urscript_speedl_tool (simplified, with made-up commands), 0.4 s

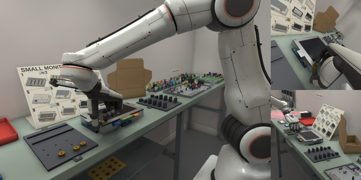R -133 297 597, 2 100 6, 33 -6 94, 12, tips 24 43 154, 25 91 156, 8 62 105, -14 57 94, -31 56 84. Base. Camera 339, 0 25 97, 100 2 0

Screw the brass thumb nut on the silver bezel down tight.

speedl(in_tool([0.007, 0.005, 0.002, 0.01, 0.08, -1.78]), a=5)
rq_move(234)
set_thumb([0.000, 0.000, 0.000])
set_index([0.000, 0.003, 0.001])
set_middle([0.000, 0.000, 0.000])
set_ring([0.000, 0.000, 0.000])
set_little([0.000, 0.000, 0.000])
set_base([0.004, 0.000, -0.002])
